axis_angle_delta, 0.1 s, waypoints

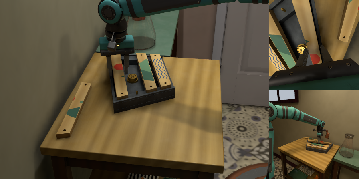R 658 90 56, 0 0 -100, 78 62 0, 43. Camera 24 991 679, 45 -71 -54, -85 -52 -2

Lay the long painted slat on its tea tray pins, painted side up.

position: 0.0 0.0 0.2; rotation: -0.05 -0.40 -0.92 0.6
